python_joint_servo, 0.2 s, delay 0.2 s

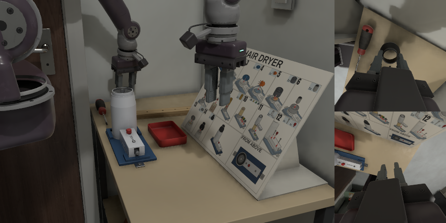R joints 4 25 20 96 0 39 -18, 464 -219 202, 0 0 -100, 24 -97 0, 24. L joints 12 52 20 71 -20 35 93, 531 333 76, 1 21 -98, 100 -3 0, 41. Torso joints 739. Base. Camera -19 -718 429, 54 77 -35, 82 -57 0
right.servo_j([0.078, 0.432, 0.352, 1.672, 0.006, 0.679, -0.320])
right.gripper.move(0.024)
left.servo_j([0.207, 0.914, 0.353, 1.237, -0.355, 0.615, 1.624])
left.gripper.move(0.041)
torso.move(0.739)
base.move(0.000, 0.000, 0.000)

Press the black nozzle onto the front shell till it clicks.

left.servo_j([0.090, 0.641, 0.405, 1.458, -0.356, 0.650, 1.761])
left.gripper.move(0.031)
base.move(0.000, 0.000, 0.001)
